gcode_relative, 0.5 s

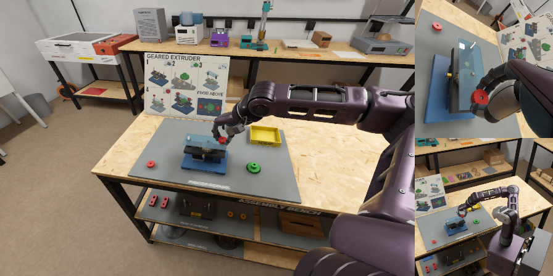R 471 -241 130, 0 -1 -100, 92 38 -1, 21, tips 14 23 104, 20 56 105, 5 56 105, -8 34 49, -18 34 44. Base. Head -24 42. Camera 127 -36 492, 68 -30 -67, -40 -92 0

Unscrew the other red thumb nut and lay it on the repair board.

G91 G1 X-0.2 Y-0.4 Z0.2 A-0.2 B0.0 C55.0 S6.0
M100 (thumb) -0.7 -1.9 1.5
M100 (index) 0.4 1.1 0.6
M100 (middle) -0.8 1.1 -0.6
M100 (ring) -0.9 0.7 -0.7
